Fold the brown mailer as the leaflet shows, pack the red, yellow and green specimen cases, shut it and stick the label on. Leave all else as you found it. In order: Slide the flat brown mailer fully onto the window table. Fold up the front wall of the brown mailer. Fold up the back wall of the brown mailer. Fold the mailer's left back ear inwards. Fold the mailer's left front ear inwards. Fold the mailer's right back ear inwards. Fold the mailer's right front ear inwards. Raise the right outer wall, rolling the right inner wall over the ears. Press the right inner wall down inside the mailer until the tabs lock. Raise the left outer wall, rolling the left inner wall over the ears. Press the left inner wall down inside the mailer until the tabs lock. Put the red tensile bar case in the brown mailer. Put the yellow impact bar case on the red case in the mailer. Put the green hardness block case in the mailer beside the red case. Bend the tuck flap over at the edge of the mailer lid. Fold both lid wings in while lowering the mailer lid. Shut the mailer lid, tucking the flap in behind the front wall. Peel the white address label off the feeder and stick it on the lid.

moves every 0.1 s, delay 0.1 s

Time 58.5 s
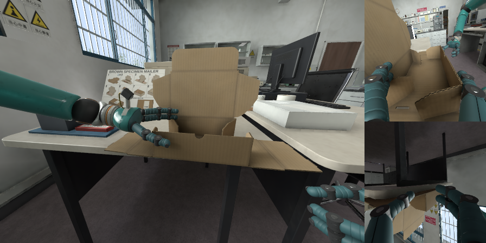C518 R559549291428530563434500424043t500469646i512529647m488529646e640480217 L491528330599516494491519402126t500575645i512426647m488426646e385483290 E507518

hold
hold
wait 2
R501500501
hold
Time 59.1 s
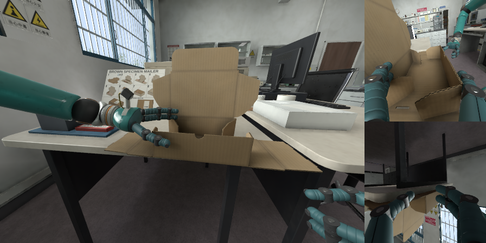C518 R559550291428531562435500424043t500469646i512529647m488529646e640481217 L491528330599516494491519402126t500575645i512426647m488426647e385483290 E507518

hold
hold
L496516499490499502500
L496512499493499501500
L497507499494499501500
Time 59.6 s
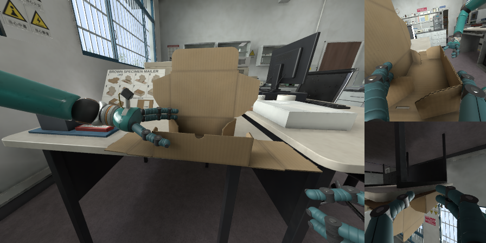C518 R560550291428531562435500424043t500469646i512529647m488529646e640480217 L491528330599516494491519402126t500575645i512426647m488426647e385483290 E507518

L497503499495499501500
L498503499
L499504499496500500500m500510503
Lm500508502
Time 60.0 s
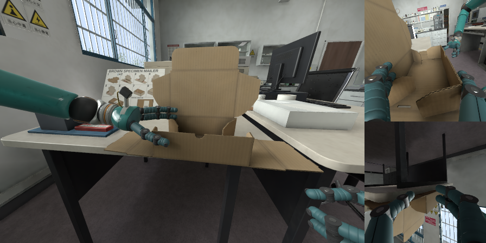C518 R560550291428531562435500424043t500469646i512529647m488529646e640480216 L490527330599516495492520402126t500575645i512426647m488431649e384482289 E507518

Lm500507502
Lm500506502
L499503499m500505501
L499502500498500500500m500504501
Lm500504501
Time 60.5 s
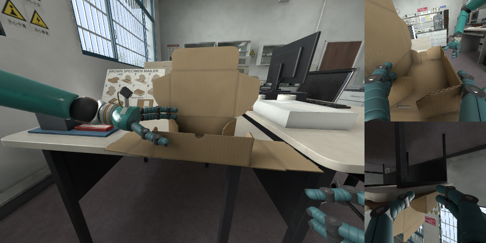C518 R560550291428531562435500424043t500469646i512529647m488529646e640480216 L490527330599516494491519402126t500575645i512426647m488430648e385482289 E507518

Lm500502501
Lm500501500
Lm500499500
hold
